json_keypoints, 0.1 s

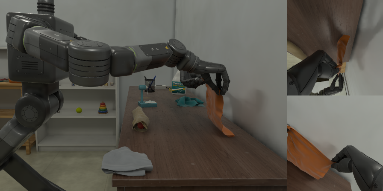R 670 -198 978, 43 9 -90, 90 6 44, 0, tips 14 42 125, 24 49 125, 4 48 126, -13 47 121, -27 49 109. L 670 12 987, 43 -90 4, 20 14 97, 0, tips 16 -41 124, 17 -53 126, 3 -47 124, -13 -47 122, -27 -49 110. Base. Camera 374 -993 1108, 4 98 -18, 100 -3 1
{"right": {"points": [617.7, -209.0, 1085.7, 660.9, -198.7, 973.8, 678.8, -197.4, 982.6], "thumb": [14.4, 42.1, 125.3], "index": [24.5, 49.4, 125.5], "middle": [3.7, 48.2, 125.9], "ring": [-12.8, 46.8, 121.1], "little": [-27.4, 49.0, 109.5]}, "left": {"points": [618.4, 120.5, 982.3, 672.3, 13.9, 996.9, 668.2, 11.0, 977.5], "thumb": [15.9, -41.3, 124.5], "index": [17.1, -53.0, 126.1], "middle": [3.4, -47.3, 124.5], "ring": [-12.5, -46.6, 121.8], "little": [-27.1, -49.2, 109.6]}, "base": [0.0, 0.0, 0.000]}

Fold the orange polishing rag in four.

{"right": {"points": [591.1, -209.7, 1062.6, 638.5, -198.6, 952.5, 656.1, -197.5, 962.0], "thumb": [17.4, 65.5, 115.9], "index": [19.2, 37.3, 120.3], "middle": [4.6, 41.6, 122.7], "ring": [-12.8, 46.7, 121.1], "little": [-27.3, 49.0, 109.5]}, "left": {"points": [597.8, 120.9, 968.0, 651.1, 13.9, 981.7, 647.7, 11.5, 962.1], "thumb": [17.5, -62.0, 115.3], "index": [19.3, -36.7, 120.0], "middle": [4.3, -44.3, 122.6], "ring": [-12.6, -46.6, 121.8], "little": [-27.5, -49.6, 109.5]}}
